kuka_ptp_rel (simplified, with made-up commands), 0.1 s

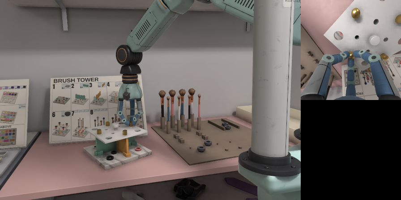R joints -37 49 78 -3 50 -6, 477 364 113, -1 1 -100, 71 70 0, 10, tips 0 -12 146, 13 8 146, -11 6 147. Torso joints 313. Base. Camera -365 461 369, 96 -20 -20, -21 -98 -2

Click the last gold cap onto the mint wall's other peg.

PTP_REL {A1 0.02, A2 0.35, A3 -0.13, A4 -0.01, A5 -0.20, A6 0.00}
GRIP(0.0)
